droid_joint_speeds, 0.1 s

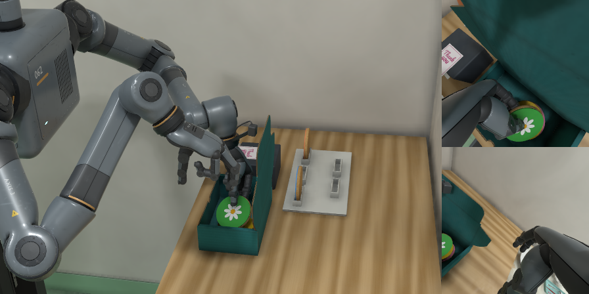R joints 23 37 -27 139 23 -107 51, 482 -145 1068, 0 0 -100, 100 0 0, 81, tips 17 -2 124, 28 94 125, 6 95 125, -13 40 67. L joints 33 49 -56 115 48 -79 138, 504 82 863, -4 -66 -75, -32 -70 64, 9, tips 17 -33 124, 25 -59 125, 6 -59 125, -14 -43 56. Torso joints 706. Base. Camera 727 -1244 1781, -16 85 -50, 99 16 -4

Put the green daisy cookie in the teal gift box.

[0.09, -0.05, -0.09, -0.12, -0.01, -0.01, 0.03, 0.36, 0.000, 0.036, 0.004, -0.003, -0.030, 0.001, 0.000, -0.038, 0.000, 0.000, 0.000, 0.000, 0.05, -0.03, -0.15, -0.08, -0.25, -0.08, -0.01, 0.86, 0.000, 0.012, 0.001, 0.001, -0.011, 0.001, 0.000, -0.011, 0.001, 0.000, 0.000, 0.000, 0.000, 0.000, 0.000, 0.00]
